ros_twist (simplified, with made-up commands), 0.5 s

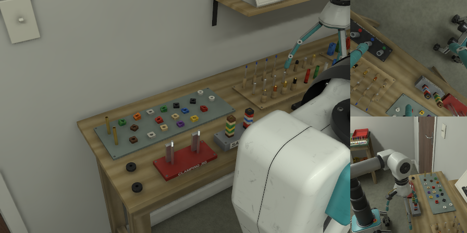R 312 -571 223, 0 0 -100, 0 100 0, 175, tips 0 -96 200, 83 48 200, -83 48 200. Camera -102 308 748, 61 -49 -62, -63 -78 -1

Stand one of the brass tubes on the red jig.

twist: {linear: {x: 0.031, y: 0.034, z: -0.012}, angular: {x: 0.02, y: 0.01, z: -0.09}}
gripper: {position: 0.175}
thumb: {thumb_x: 0.000, thumb_y: 0.000, thumb_z: 0.000}
index: {index_x: 0.000, index_y: 0.000, index_z: 0.000}
middle: {middle_x: 0.000, middle_y: 0.000, middle_z: 0.000}
